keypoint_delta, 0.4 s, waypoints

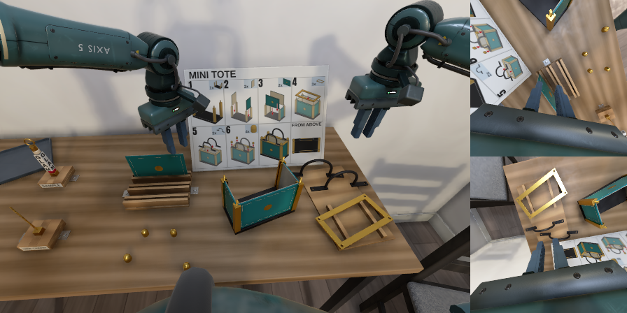R 282 302 400, 1 100 1, -99 1 -11, 17. L -138 348 409, 0 100 0, -64 0 -77, 26. Base. Head -9 43. Camera 524, 0 69 73, 100 0 0

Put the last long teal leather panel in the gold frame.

R500500500 L436507530526499489474499510 B500500500 E500500
